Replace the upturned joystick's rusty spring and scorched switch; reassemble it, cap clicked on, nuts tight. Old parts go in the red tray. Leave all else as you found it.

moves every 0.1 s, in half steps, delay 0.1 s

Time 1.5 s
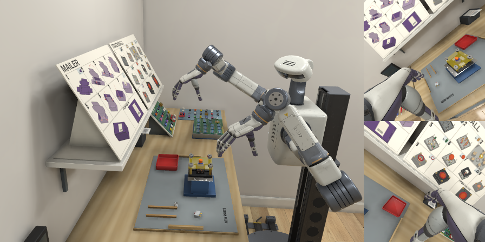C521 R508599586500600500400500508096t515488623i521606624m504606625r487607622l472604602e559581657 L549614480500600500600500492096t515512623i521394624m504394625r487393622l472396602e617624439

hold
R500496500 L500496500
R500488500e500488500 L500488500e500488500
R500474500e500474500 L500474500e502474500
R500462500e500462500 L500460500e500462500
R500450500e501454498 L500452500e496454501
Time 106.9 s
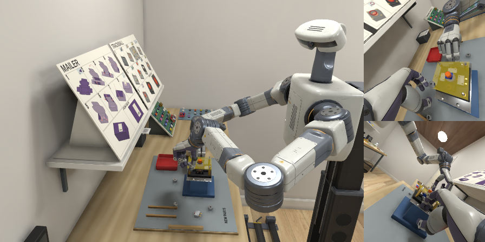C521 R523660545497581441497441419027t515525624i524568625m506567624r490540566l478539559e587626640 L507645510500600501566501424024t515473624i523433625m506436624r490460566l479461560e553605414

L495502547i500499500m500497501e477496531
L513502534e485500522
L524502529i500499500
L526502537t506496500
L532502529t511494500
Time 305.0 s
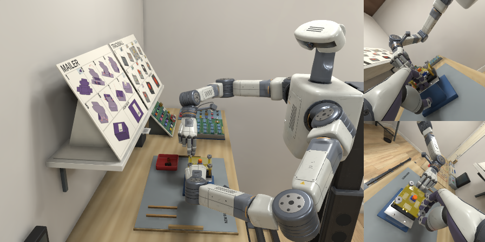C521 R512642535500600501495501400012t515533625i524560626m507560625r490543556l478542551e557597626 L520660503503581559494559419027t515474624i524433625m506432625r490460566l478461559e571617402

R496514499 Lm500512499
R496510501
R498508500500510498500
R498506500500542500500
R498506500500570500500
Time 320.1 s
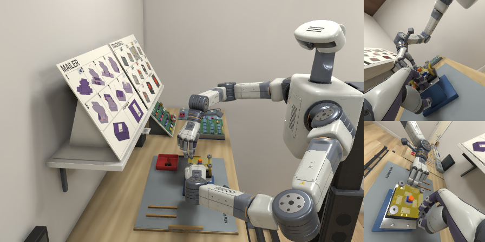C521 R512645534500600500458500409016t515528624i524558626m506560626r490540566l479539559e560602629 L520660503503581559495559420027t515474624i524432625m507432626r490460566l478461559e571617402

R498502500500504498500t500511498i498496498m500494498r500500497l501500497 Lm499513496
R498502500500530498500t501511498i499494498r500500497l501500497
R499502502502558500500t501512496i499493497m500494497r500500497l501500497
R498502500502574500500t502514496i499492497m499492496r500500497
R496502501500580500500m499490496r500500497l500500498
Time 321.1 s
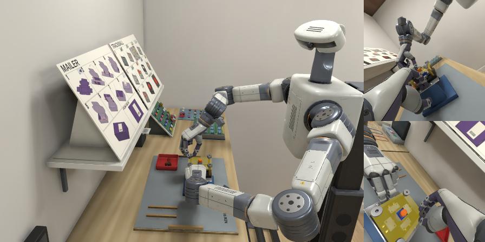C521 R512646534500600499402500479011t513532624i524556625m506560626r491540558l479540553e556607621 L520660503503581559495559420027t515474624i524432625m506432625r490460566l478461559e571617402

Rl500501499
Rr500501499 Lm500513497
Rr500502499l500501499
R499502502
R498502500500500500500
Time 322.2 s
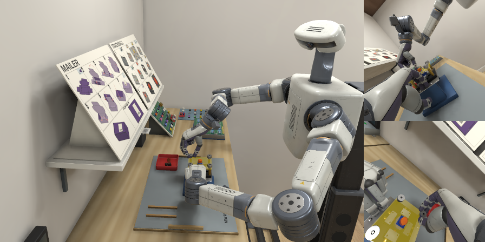C521 R512646534498600500400498502011t513532624i523556625m505559626r490543556l478542551e553607616 L520660503503581559495559420027t515474624i524432625m507432625r490460566l478461559e571617402

hold
Rt502517494
Lm499514497
Rt500511497i499495498m500491496
R499502502501500498500t500503499i500499499m500498499
R499502504501500496500t500499500i500502500m500501500
Rt500497500i500503500m500503500
Rt500493500i500508500m500507499r500500501l500500501
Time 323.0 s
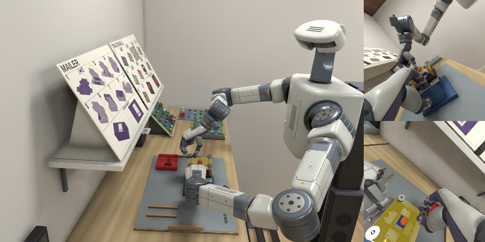C521 R512646534499600500400499502012t519532624i523558625m506561626r490543556l478542551e553607616 L520660503503581559495559420027t515474624i524432625m506432626r490460566l478461559e571617402

Rt498492500i500510499m500507499r500500503l500498504
Rt497497501i500509500m500504500r500499503l501497504
Ri500503500r500498506l500499504
Rm500499500r500499504l500500503
Rt499501500r500500504l500500503
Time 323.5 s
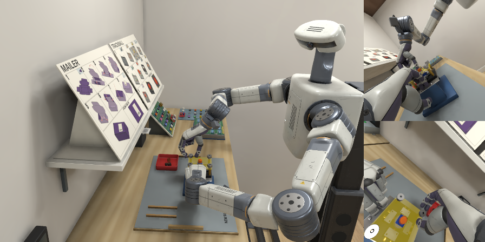C521 R512646535500600500400500502028t516525625i523569625m506568625r490541560l478539555e553607616 L520660503503581559495559420026t515474624i524432625m506433625r490460566l478461559e571617402

Ri500499500r500500502 Lm499513496
Rr500500502l501500502
R496488501500498500500 L501508494
R499470502500492500500r500499501 L500488490
R504460516500476500500r500499501l500500501 L499458480487496499500m500512496
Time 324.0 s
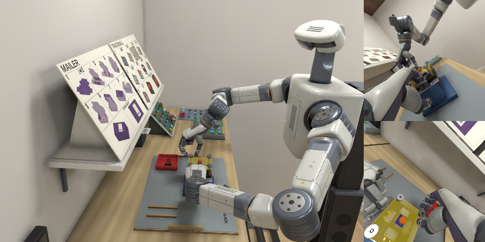C521 R512644535500600500400500501026t515526625i523567625m506567625r490541565l479539559e553607616 L520659503503581558495558419025t515474624i524432625m506436625r490460566l478461559e571617401

R514464534500458500500 L502428473478492501500m501501499
R526470553500446500500 L507414461467486500500m501490503
R530474565500444500500 L508414451459482500500m501489503
R529480569500444500500 L507426447454480499500m500492502e518414471
R529486567500444498500 L504442450453480495500e508430484
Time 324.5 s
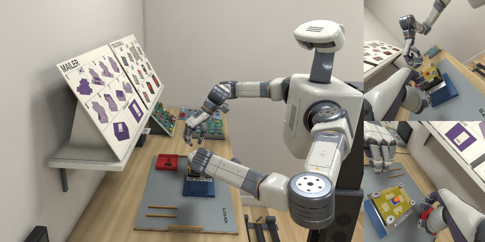C521 R517635547500600501408500461026t515526625i523567625m506567625r490540566l478539559e563601632 L521641492497594535504535406025t515474624i524432625m507435625r490460566l478461559e574600393

R527490561500444498500 L502462456455480493500e495448497
R525492558500442500500 L500480465455480493500
R521496552498444500500 L499492480468486494500
R518498547498444500500
R515504535500444500500 L500500498498498499500
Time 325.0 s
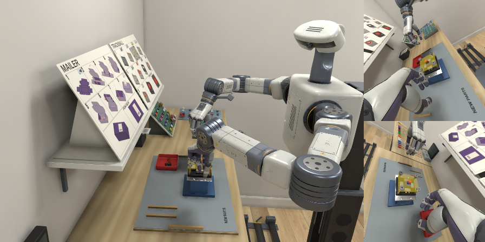C521 R524633562500600500439500421026t515526625i523567625m506567625r490540566l478539559e581597649 L522634482500600500520500402026t515474624i524432625m506433625r490460566l478461559e573587392

R512510524500444500500
R507510513500460498500e500500500
R501506506500480498500 L500502502500500500500
hold
hold
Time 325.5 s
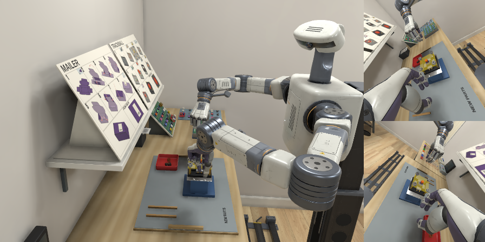C521 R526634567500600499469499405026t515526625i523567625m506567625r490540566l478539559e585597651 L522634482500600500521500402026t515474624i524432625m506433625r490460566l478461559e573587392

hold
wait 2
R502500500
hold
R502500501
hold
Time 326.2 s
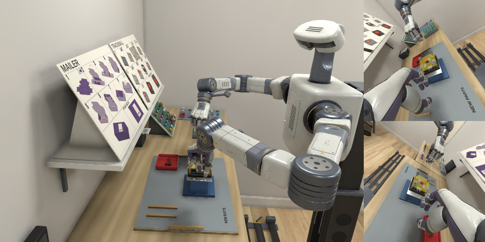C521 R526634567500600499469500405026t515526625i523567625m506567625r490540566l478539559e585597651 L522634482500600500521500402026t515474624i524432625m506433625r490460566l478461559e573587392

hold
hold
hold
hold
hold
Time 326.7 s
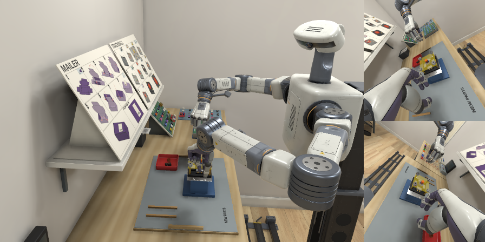C521 R526634567500600499469500405026t515526625i523567625m506567625r490540566l478539559e585597651 L522634482500600500521500402026t515474624i524432625m506433625r490460566l478461559e573587392

hold
hold
hold
hold
hold
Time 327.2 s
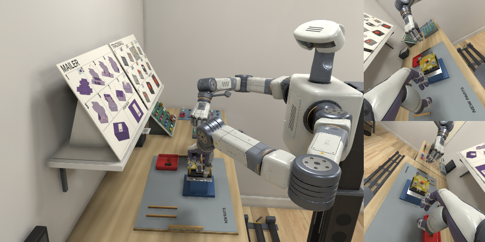C521 R526634567500600499469500405026t515526625i523567625m506567625r490540566l478539559e585597651 L522634482500600500521500402026t515474624i524432625m506433625r490460566l478461559e573587392

done
